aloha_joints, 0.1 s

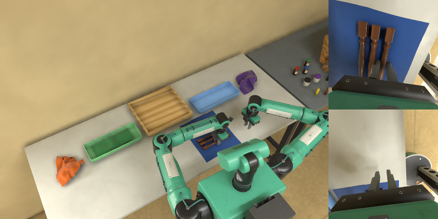R joints 97 80 -96 124 -88 90 -49, 441 -401 68, 0 0 -100, -100 -5 0, 21. L joints 85 -8 -91 85 85 -89 7, 462 -200 13, 1 0 -100, -100 -5 -1, 20. Torso joints 556. Base. Camera -326 536 1566, 58 -28 -77, -46 -89 -2
[1.487, -0.146, -1.596, 1.488, 1.479, -1.552, 0.118, 0.18, 1.701, 1.399, -1.676, 2.164, -1.538, 1.578, -0.857, 0.19, 0.556, 0.000, 0.000, 0.000]

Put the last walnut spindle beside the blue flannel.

[1.490, -0.147, -1.592, 1.488, 1.482, -1.556, 0.118, 0.18, 1.701, 1.399, -1.676, 2.165, -1.538, 1.578, -0.856, 0.19, 0.556, 0.000, 0.000, 0.000]
